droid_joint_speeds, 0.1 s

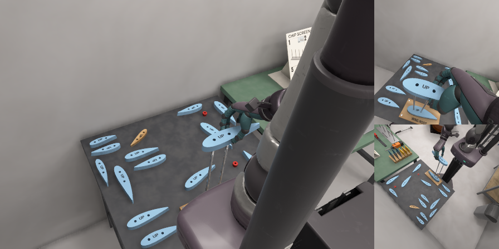R joints 69 11 18 144 -106 -37 73, 310 -93 398, 2 34 -94, 100 -6 0, 34, tips 15 23 124, 24 72 125, 6 71 125, -10 42 56, -22 42 51. Torso joints 882. Base. Camera -154 333 1041, 61 -37 -71, -48 -88 4

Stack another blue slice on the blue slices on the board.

[0.00, 0.07, 0.00, 0.00, 0.07, 0.03, -0.11, 0.80, 0.000, 0.000, 0.000, 0.000, 0.000, 0.000, 0.000, 0.000, 0.000, 0.000, 0.000, 0.000, 0.000, 0.000, 0.000, 0.000, 0.000, 0.000, 0.00]
